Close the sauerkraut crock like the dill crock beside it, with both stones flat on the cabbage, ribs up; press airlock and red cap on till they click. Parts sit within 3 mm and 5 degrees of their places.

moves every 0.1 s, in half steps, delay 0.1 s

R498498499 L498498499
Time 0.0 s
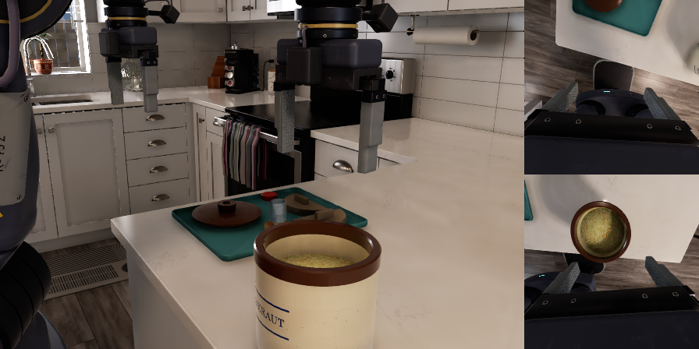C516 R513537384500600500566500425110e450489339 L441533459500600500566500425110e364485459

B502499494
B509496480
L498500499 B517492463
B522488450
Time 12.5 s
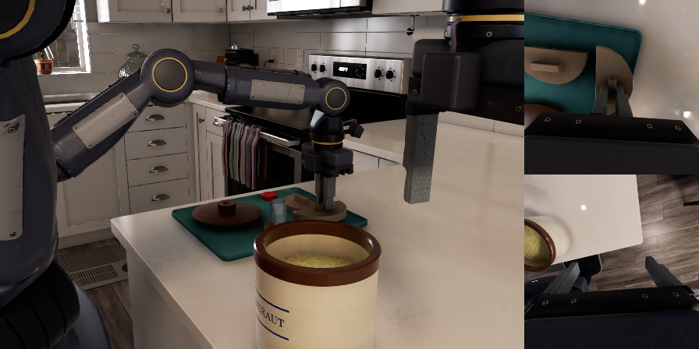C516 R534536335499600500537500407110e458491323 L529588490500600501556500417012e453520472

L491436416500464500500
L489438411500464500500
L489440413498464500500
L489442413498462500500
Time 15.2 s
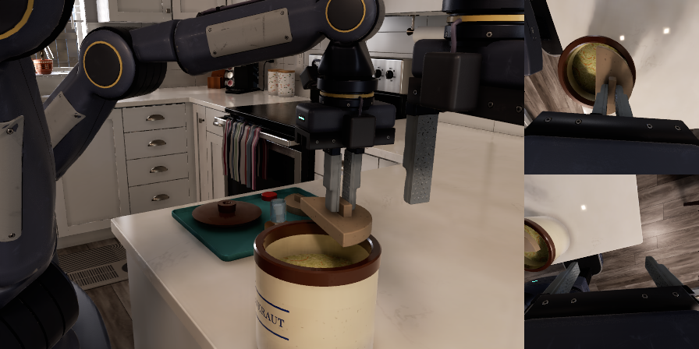C516 R534536335499600500537500407110e458491323 L521555395499600501595501530012e449511421

hold
L496514499498500498500
L496532499
L496540501498502500500
L496544501
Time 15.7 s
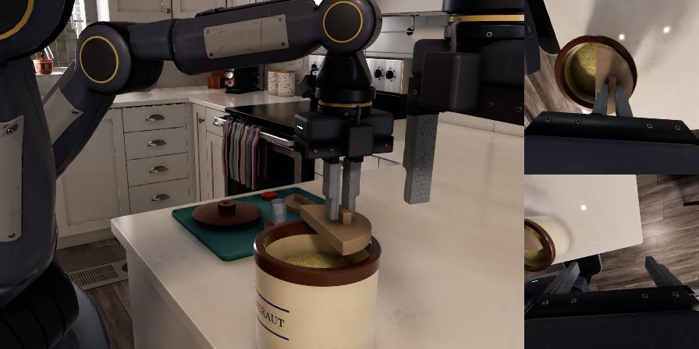C516 R534536335499600500537500407110e458491323 L521559395500600500595500530012e447510422

L496544501500500500500
L496540501
L496532501
L496524501
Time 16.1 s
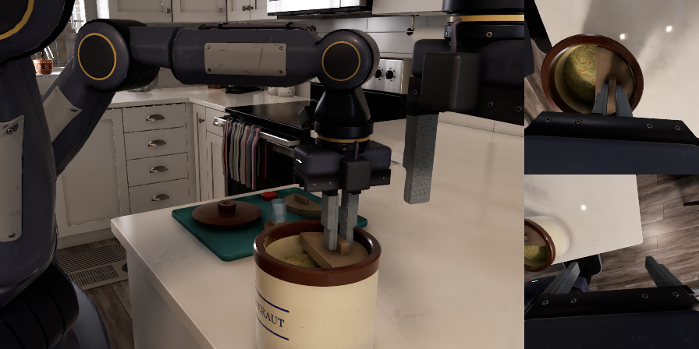C516 R534536335499600500537500407110e458491323 L521569395500600500596500529012e447509422

L498510502
L498502500
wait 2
L496502501500500500510
L496502501500500500509
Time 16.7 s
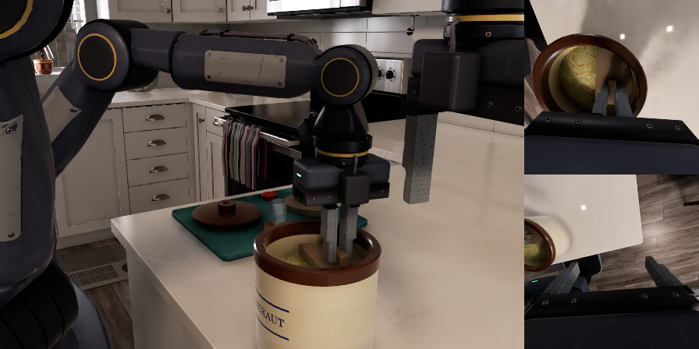C516 R534536335499600500537500407110e458491323 L521572395500600500596500530012e447509422

hold
hold
L498486500
L498466500
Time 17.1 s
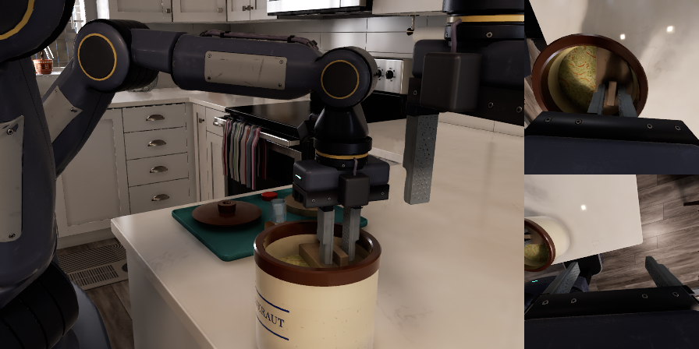C516 R534536335499600500537500407110e458491323 L520573395500600500596500530021e447509422

L498452514500500500530
L496440540500498500500
L496448568500496500500
L496468590500494500500
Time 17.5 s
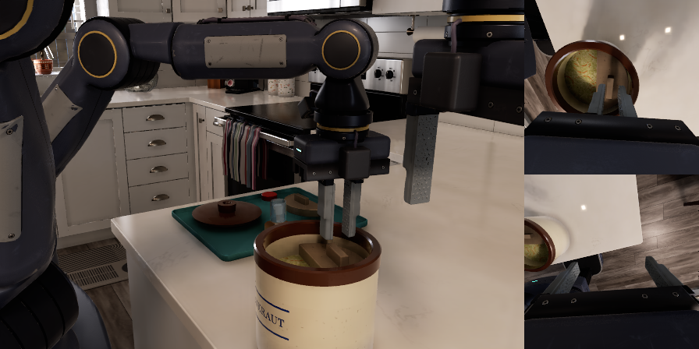C516 R534536334499600500537500407110e458491323 L521563399500600500595500530021e446508424

L496482603500494500500
L497486609500494500500
L496490607500494500500
L496496607500492500500
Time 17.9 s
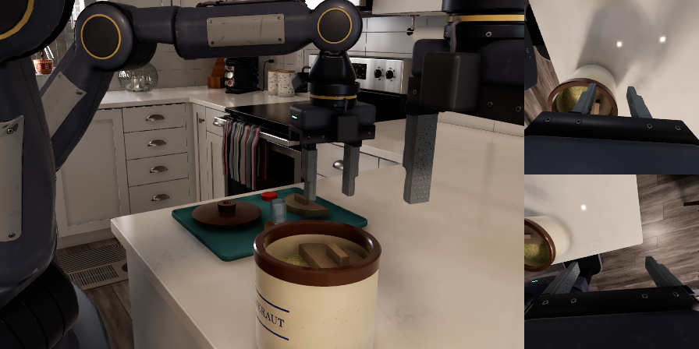C516 R534536335499600500537500407110e458491323 L520558420500600500594500534051e443503435

L496502607500492498500
L496510605500494498500
L496518605500494500500
L496524605500494500500
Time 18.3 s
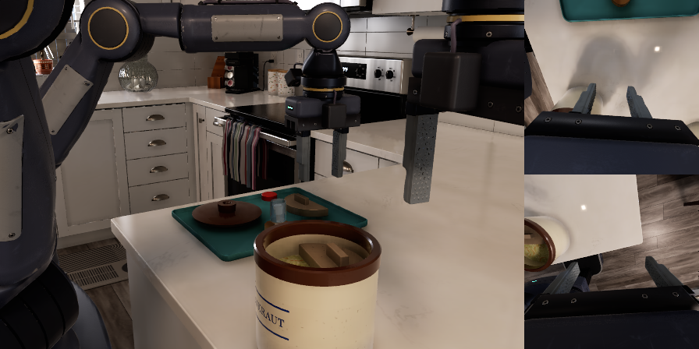C516 R534536335499600500537500407110e458491323 L520559443500600500592500539051e441501445

L496530605502494500500
L497532601502492500500
L497534599500492500500
L497536599500494498500
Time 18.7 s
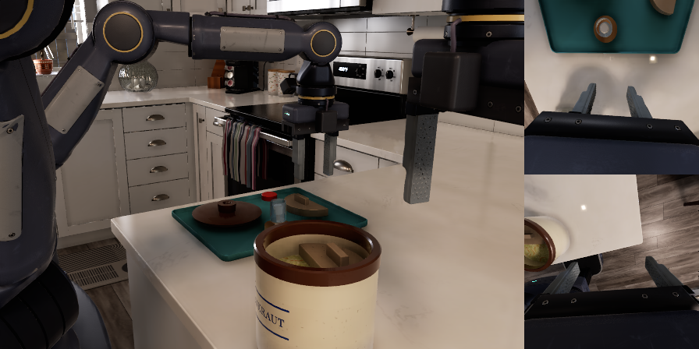C516 R534536335499600500537500407110e458491323 L520565466500600500590500544051e442502455

L497536601500494498500
L497536601500494500500
L496536603500494500500
L497534599500494500500
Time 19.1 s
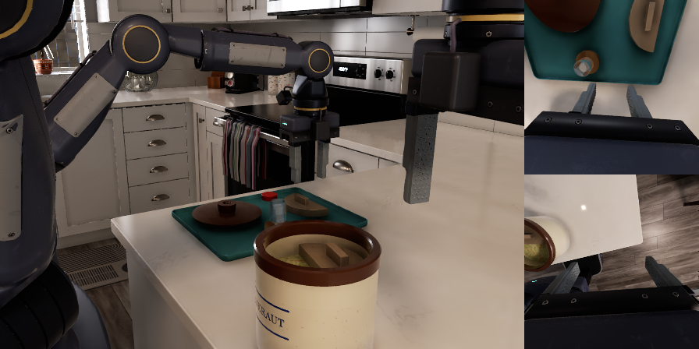C516 R534536335499600500537500407110e458491323 L520574488500600500588500548051e445508464

L495536600500494498500
L495536596500494498500
L497530585500494500500
L499522561500496500500
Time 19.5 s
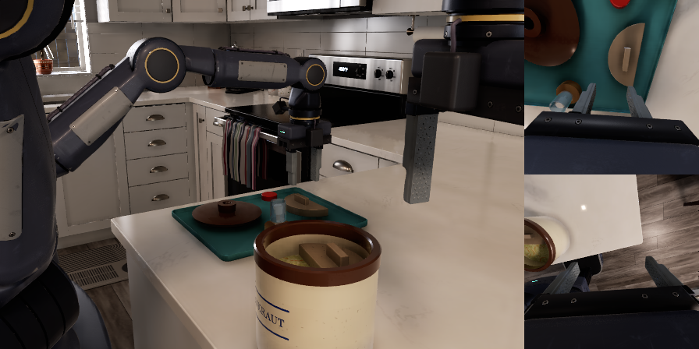C516 R534536335499600500537500407110e458491323 L519582509500600500585500552051e449517475

L496512536
L496504516502498498500
hold
hold
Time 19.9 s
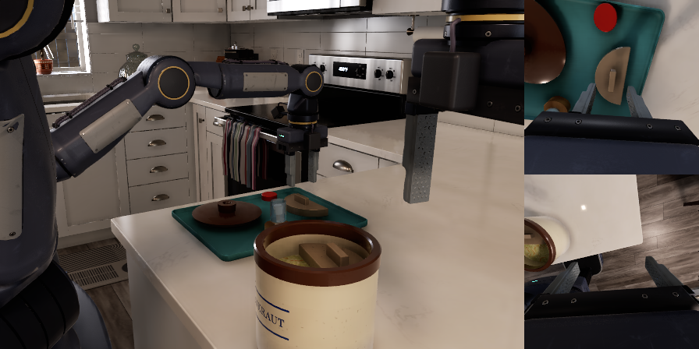C516 R534536335499600500537500407110e458491323 L519585518501600500584500554051e451523480

L498498500500500500500
hold
hold
hold
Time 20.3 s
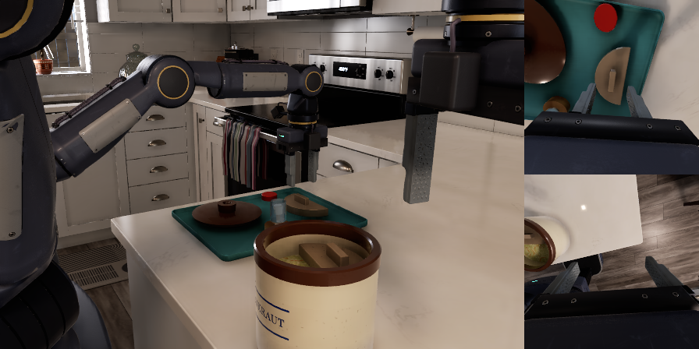C516 R534536335499600500537500407110e458491323 L519585518501600500584500554051e451523480

hold
L498498498
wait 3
L498512500500502500479
L498526502
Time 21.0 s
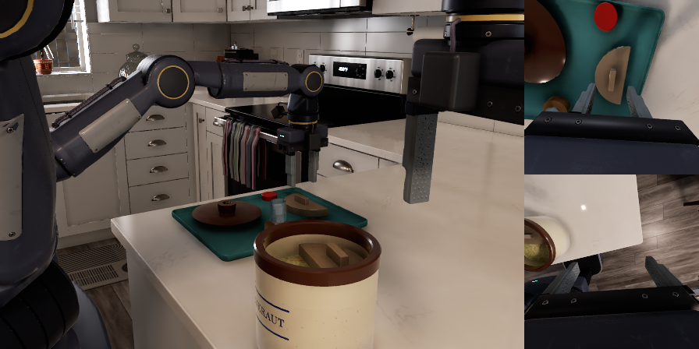C516 R534536335499600500537500407110e458491323 L520585518501600500584500554051e451523479

L497536504500502502500
L498540502
L498536500
L496526499
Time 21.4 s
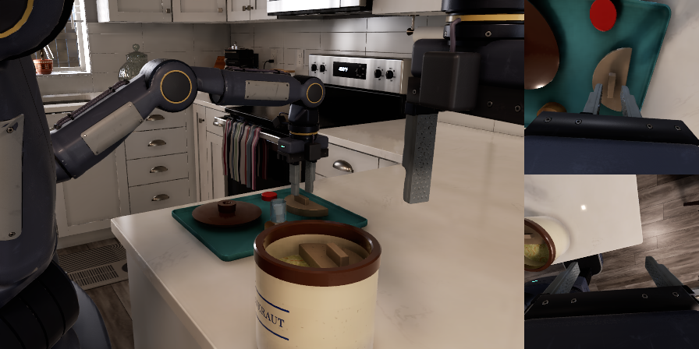C516 R534536335499600500537500407110e458491323 L520592518500600500585500553030e452525480

L496512501
hold
L498498500
L498498500500500498470
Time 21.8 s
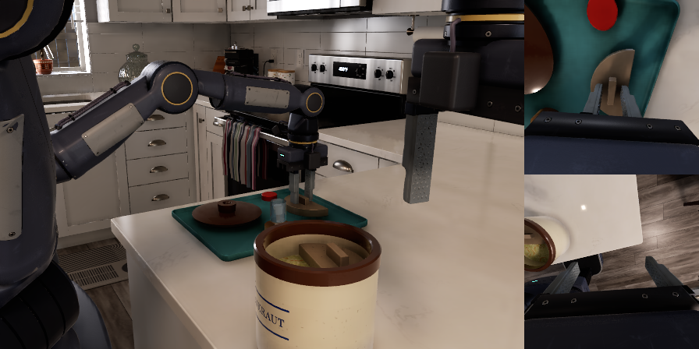C516 R534536335499600500537500407110e458491323 L520596519500600500585500553030e452526480

hold
hold
hold
hold
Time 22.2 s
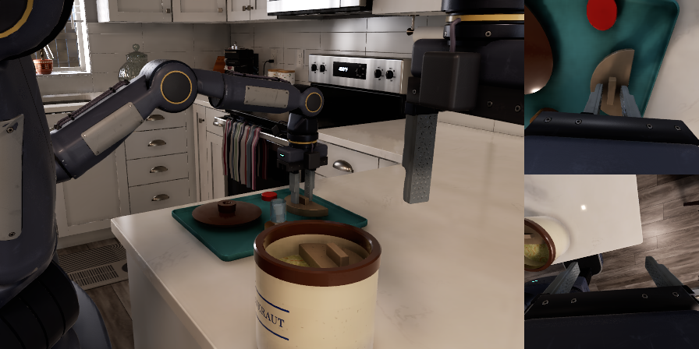C516 R534536335499600500537500407110e458491323 L520596519500600500585500553021e452525480

L498500500
hold
hold
L498478498
L497456491500502500500
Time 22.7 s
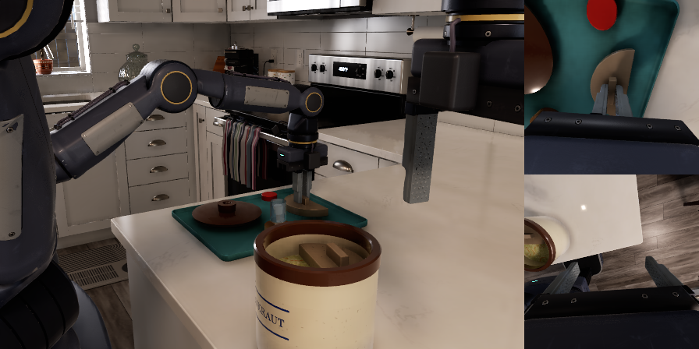C516 R534536335499600500537500407110e458491323 L520596518500600500585500553012e452525480

L493438465
L490436434500504500500
L489438415500506500500
L488442405500506500500
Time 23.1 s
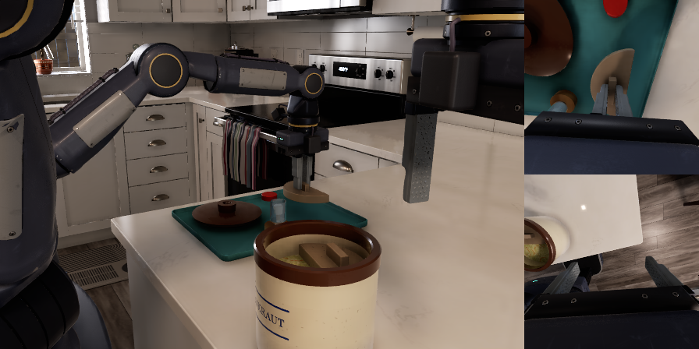C516 R534536335499600500537500407110e458491323 L519584509500600500586500551012e449517476

L488446405500506500500
L488448405500506500500
L487448403500506500500
L487448401500506500500
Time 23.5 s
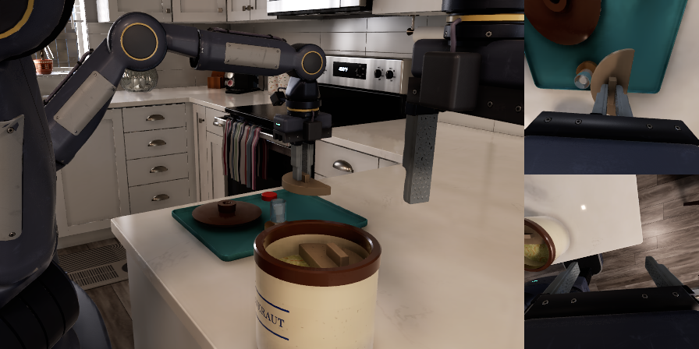C516 R534536335499600500537500407110e458491323 L517572487500600501588500547012e443506465

L487452403498506502500
L487456401498506500500
L487460401500506500500
L487464399500504500500
